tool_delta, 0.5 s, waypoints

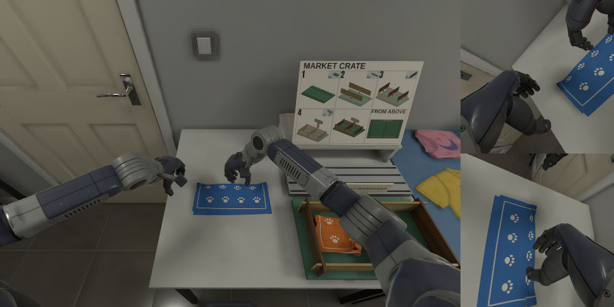R 34 657 425, 19 98 -11, -87 22 44, 38, tips 15 20 124, 21 73 126, 4 73 126, -12 74 121, -27 76 109. L -177 604 385, 0 100 -1, -25 -1 -97, 62, tips 15 -8 124, 21 -86 126, 3 -86 125, -12 -85 121, -28 -88 109. Base. Head 0 50. Camera 729, 0 77 64, 100 0 0

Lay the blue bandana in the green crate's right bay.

R540515520477493448500t500500500i500500500m500500500r500500500 L499501499501500501501t500500500i499500499m500500500r500500500l501501500 B500500500
